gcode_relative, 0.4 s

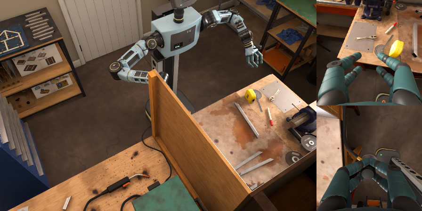R 376 -319 122, 0 0 -100, -99 -14 0, 0, tips 20 -5 127, 19 5 129, -19 11 129, -19 -16 131. L 466 387 166, 70 11 -70, 15 -99 0, 34, tips 19 25 131, 19 -25 131, -19 -25 131, -19 25 131. Base. Camera 1209 -817 1454, -50 28 -82, 51 86 -2

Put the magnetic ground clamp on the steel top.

T1 G91 G1 X24.7 Y-2.3 Z-1.8 A0.1 B-0.1 C-16.4 S0.0
T2 G91 G1 X0.0 Y0.0 Z0.0 A0.0 B0.0 C0.0 S33.9
